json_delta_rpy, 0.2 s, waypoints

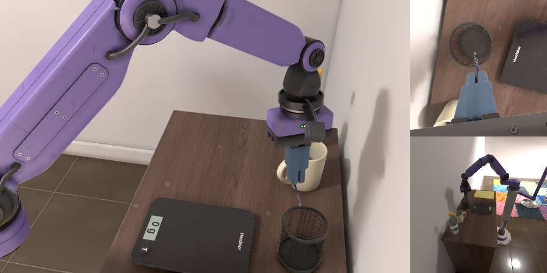R 549 -182 176, -5 -16 -99, -94 35 0, 2. Camera 129 -543 687, 43 66 -62, 83 -55 -1

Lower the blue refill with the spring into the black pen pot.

{"arm": {"position": {"x": 0.3, "y": -22.5, "z": -1.1}, "rotation": {"roll": 15.3, "pitch": -5.7, "yaw": -14.4}, "grip": 0.00}}
